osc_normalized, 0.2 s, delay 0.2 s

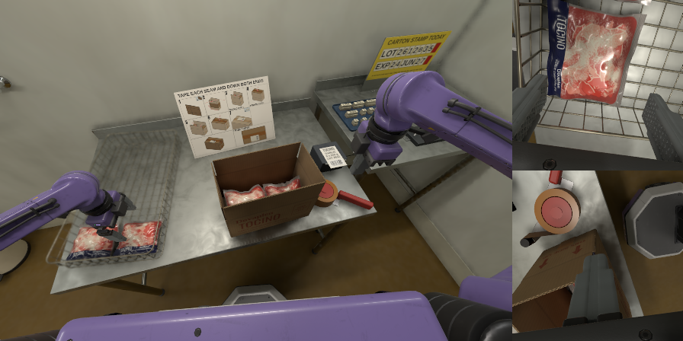R 403 -285 327, 0 0 -100, -100 0 0, 0. L 383 398 129, 0 0 -100, 100 1 0, 94. Base. Head -4 54. Camera 123 -3 733, 59 -4 -81, -7 -100 0

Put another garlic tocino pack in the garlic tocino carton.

[-0.001, -0.005, 0.001, 0.000, 0.000, 0.000, 1.00, 0.004, -0.002, 0.000, 0.000, 0.000, 0.000, -1.00, -0.001, 0.000, -0.003, 0.000, 0.000]
